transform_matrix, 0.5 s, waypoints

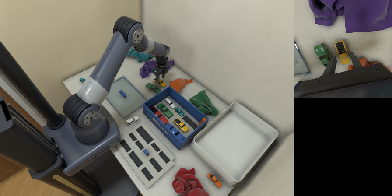R 597 99 850, 1 -1 -100, 99 11 1, 44. Base. Camera 25 -468 1690, 38 47 -80, 78 -63 -1
matrix: -0.114 0.993 0.007 0.597 0.993 0.114 -0.005 0.099 -0.006 0.006 -1.000 0.850; gripper: 0.044
base: 0.000 0.000 0.000

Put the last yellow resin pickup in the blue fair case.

matrix: -0.114 0.993 -0.005 0.596 0.993 0.114 -0.002 0.099 -0.001 -0.006 -1.000 0.821
